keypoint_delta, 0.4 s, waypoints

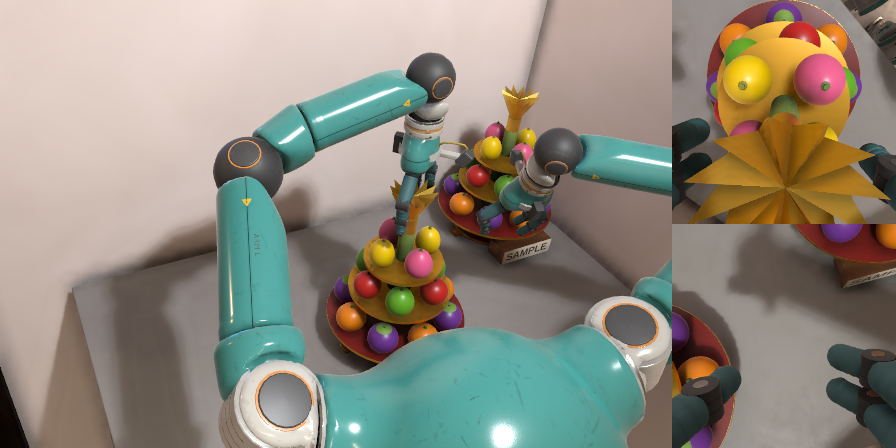R 348 755 992, -9 92 38, 97 0 23, 52, tips 0 -35 146, 12 34 147, -12 34 147. L 162 670 917, 0 100 0, -37 0 -93, 89, tips 0 54 145, 12 -52 147, -12 -53 147. Base. Camera 967, 3 61 79, 100 -6 0

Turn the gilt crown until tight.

R500500500495500499504500501t500500500i500500500m500500500 L497436499498501495501501504t500501500i500500500m500500500
